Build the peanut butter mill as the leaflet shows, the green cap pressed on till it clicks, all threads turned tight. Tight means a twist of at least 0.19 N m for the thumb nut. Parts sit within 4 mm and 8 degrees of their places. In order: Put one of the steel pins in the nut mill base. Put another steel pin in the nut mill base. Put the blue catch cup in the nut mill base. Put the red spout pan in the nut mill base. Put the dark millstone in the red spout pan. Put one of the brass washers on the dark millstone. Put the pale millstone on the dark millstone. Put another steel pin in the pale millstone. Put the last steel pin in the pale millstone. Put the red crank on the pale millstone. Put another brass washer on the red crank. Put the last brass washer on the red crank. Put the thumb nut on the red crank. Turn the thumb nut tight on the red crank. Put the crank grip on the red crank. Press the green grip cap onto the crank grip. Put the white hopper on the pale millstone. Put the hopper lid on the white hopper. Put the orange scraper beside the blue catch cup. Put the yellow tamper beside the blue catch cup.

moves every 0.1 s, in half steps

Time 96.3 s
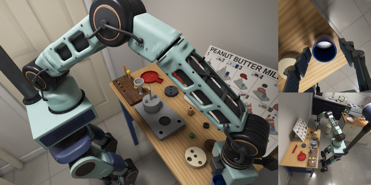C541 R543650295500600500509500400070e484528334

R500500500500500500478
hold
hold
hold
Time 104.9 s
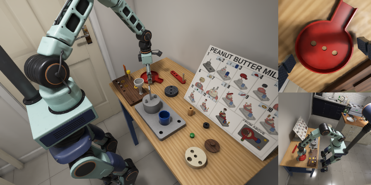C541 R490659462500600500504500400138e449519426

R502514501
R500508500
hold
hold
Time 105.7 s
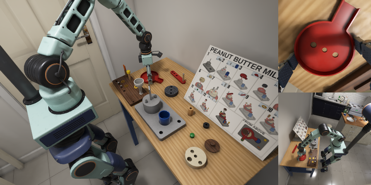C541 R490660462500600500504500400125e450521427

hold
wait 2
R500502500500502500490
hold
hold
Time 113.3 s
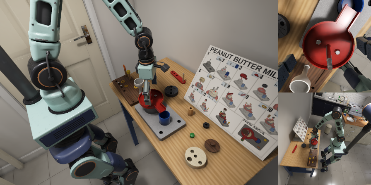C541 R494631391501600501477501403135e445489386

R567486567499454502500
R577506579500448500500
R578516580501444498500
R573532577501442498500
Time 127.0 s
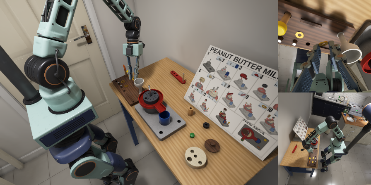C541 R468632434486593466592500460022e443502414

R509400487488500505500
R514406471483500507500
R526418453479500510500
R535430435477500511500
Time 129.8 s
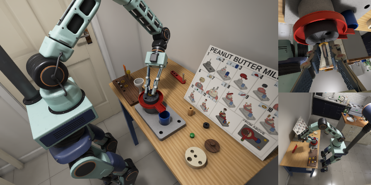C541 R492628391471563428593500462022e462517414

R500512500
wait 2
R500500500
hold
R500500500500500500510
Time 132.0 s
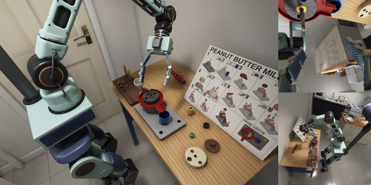C541 R498607379471571436591500459096e457501399

R543552414528508485500
R543552414530510484500
R544552417531510482500
R544552417532510480500
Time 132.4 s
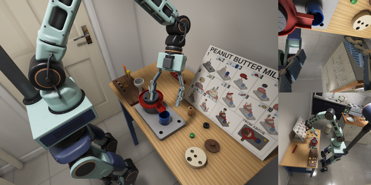C541 R508619360475586455588500452096e462498385

R542552416531512480500
R544552417531512480500
R544552417531510480500
R545552415528510480500
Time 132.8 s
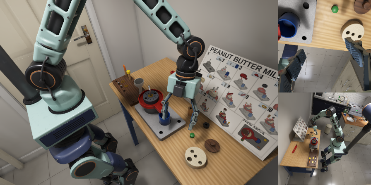C541 R518630342485597478583500444096e468500368

R544552417525510481500
R542550421522508482500
R537546431517506484500
R529540447513504487500
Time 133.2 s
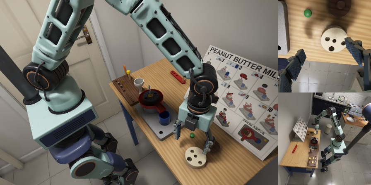C541 R527641325496600495579500439096e473507348

R519532467509504491500
R509522482504502496500
R504512493
hold
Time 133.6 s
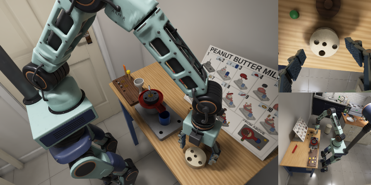C541 R530646320500600500578500438096e475511341

hold
hold
hold
R500512500
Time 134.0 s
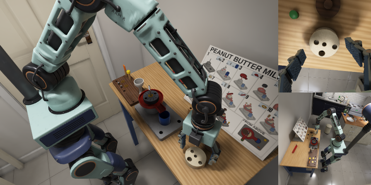C541 R530646320500600500578500438096e475511341

R500526500
R500538500
R500540500
R500532500
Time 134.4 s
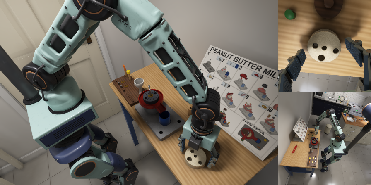C541 R530654320500600500578500438096e478515340

R500520500
R500508500
hold
hold
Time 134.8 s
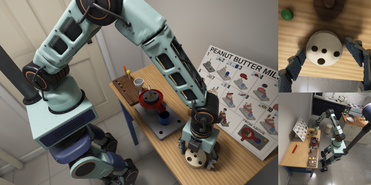C541 R530656320500600500578500438096e479517339

R500500500501500498475
hold
hold
hold
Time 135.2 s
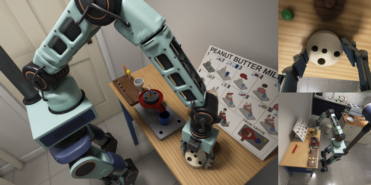C541 R530656320501600500578500438077e479517339

hold
hold
R500500500500500500492
hold
hold
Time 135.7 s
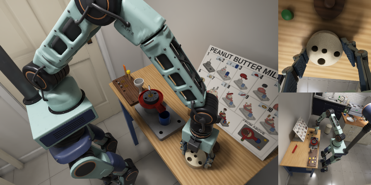C541 R530656320501600500578500438077e479517339

hold
hold
R499488502500504500500e498492513
R497472505500508500500
R490448524500516500500
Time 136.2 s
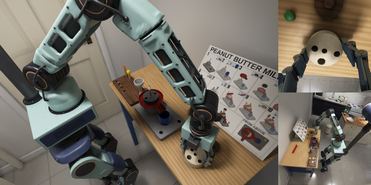C541 R529653321501600500576500434077e478515341

R479430541499524502500
R468428558499532502500
R462434570500538500500
R458440578500542500500
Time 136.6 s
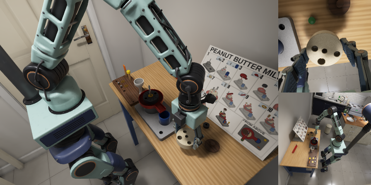C541 R522638334501600500556499417077e470502352

R456442579502546501500
R456444579501548503500
R458444578501550503500
R458444578500550500500
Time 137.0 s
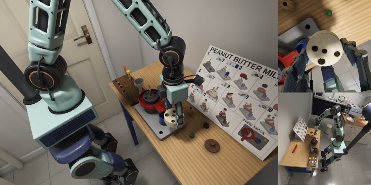C541 R512626351501600500523500403077e457492365

R458444579500552500500
R458444579502552501500
R458444578501550503500
R457444577501546503500
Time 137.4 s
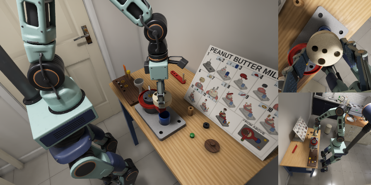C541 R503614368500600500485500401077e442484372

R458444579500544500500
R458454578500540500500
R460464574502536501500
R468488560502528501500
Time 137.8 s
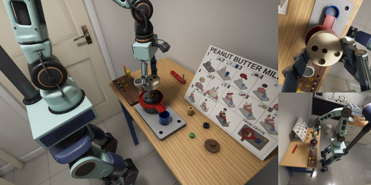C541 R494605385501600500458500409077e428480372

R478510543502518501500
R487522525502512501500
R495520511500508500500
R499510502
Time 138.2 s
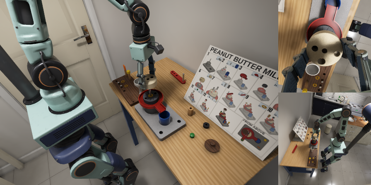C541 R491610389500600500450500413077e428480374

hold
hold
hold
R500502500
R500510500
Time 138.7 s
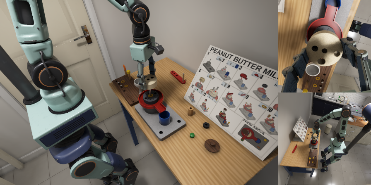C541 R491610389500600500450500413077e429480375

R500518500
R500524500
R500532500
R498538499
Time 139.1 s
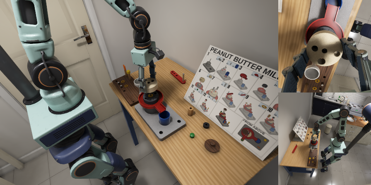C541 R492616389500600500450500413077e433482378

R498540499
R500538500
R500534500
R500528500
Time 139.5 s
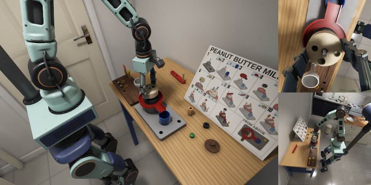C541 R491625389500600500451500413077e439485381

R500518500
R500510500
hold
R500500500
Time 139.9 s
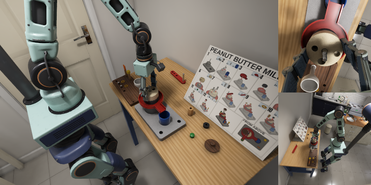C541 R492628389500600500450500413077e441486383

hold
hold
R500500500500500500510
hold
hold
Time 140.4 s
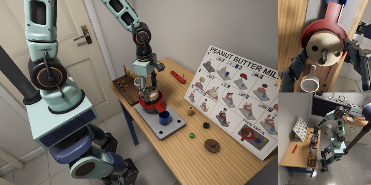C541 R492628389501600500450500413087e442486383

hold
R498498499
R498486499
R499472502
R497458505500496500500
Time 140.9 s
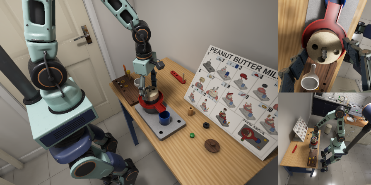C541 R491625389501600500451500413087e439485381

R489454512500492500500
R469466534500486500500
R450486555500478500500
R439508568500470500500
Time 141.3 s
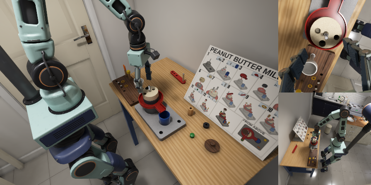C541 R485618396501600500460500408087e430481379

R433520574499466502500
R432526573499462502500
R432526573502460501460
R433526574502460501460
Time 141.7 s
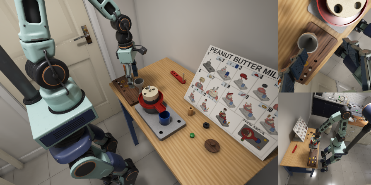C541 R470623412501600500487500401087e428482383

R431528575502458501460
R433530576502460501460
R433530574502462501460
R438536569501464503473
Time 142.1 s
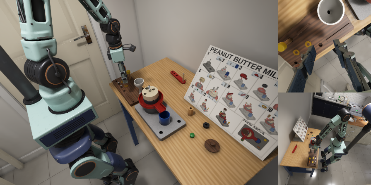C541 R456629428501600500517500401039e426484393

R442544565501466503500
R455550549502474501500
R470550532502482501500
R485540517502488501500
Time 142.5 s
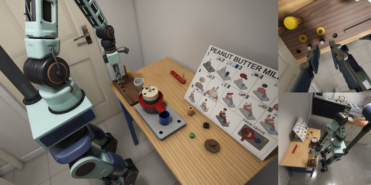C541 R445640439500600499537499407027e428490406

R496526507502494501500
R500512500
hold
hold
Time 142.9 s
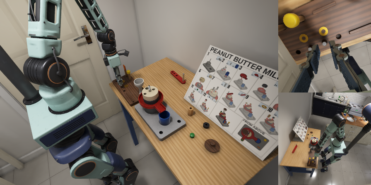C541 R445643440500600500539500408027e429493408

hold
R500510500
R500524500
R500534500
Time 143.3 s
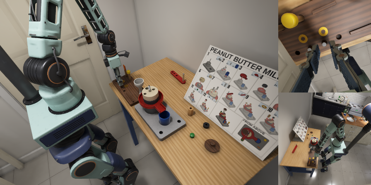C541 R445646440500600500539500408027e430494410

R500534500
R500528500
R500518500
hold
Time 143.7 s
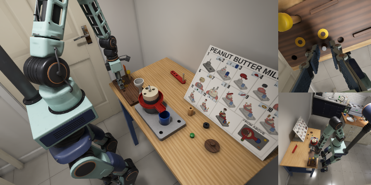C541 R445652440500600500539500408027e433498415

hold
R500500500501498498482
hold
R500500500500500500500
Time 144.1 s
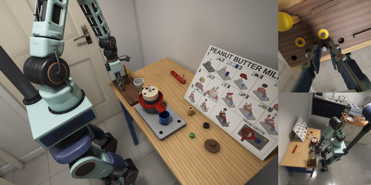C541 R445652440501600501540500408017e432498415

hold
hold
hold
R500500500500500500496
hold
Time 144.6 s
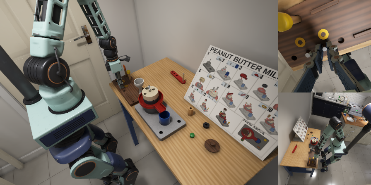C541 R445652440500600500540500408011e433498415

hold
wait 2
R500484500
R501464498
R508438488
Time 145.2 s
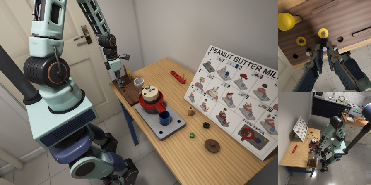C541 R445648440500600501540500408011e431496412

R518420473
R532416454
R545424438
R555438427
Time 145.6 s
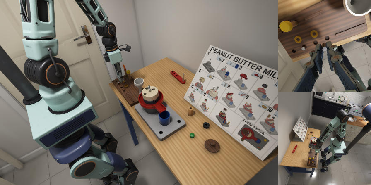C541 R452631431500600501540501408011e428485394

R559448418
R560456416498498499500
R561460414
R564464414
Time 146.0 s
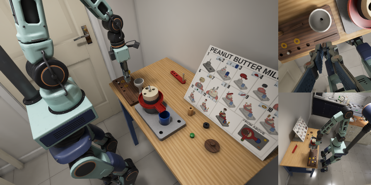C541 R465621413500600501540501409011e425480378

R566464414
R565466416
R563470415
R556484425
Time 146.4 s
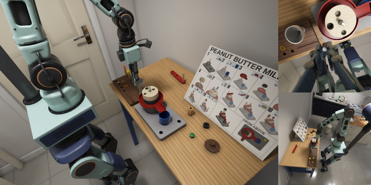C541 R478613394500600501540501409011e424479371

R547498439
R531512462
R513516484498498499500
R504512496
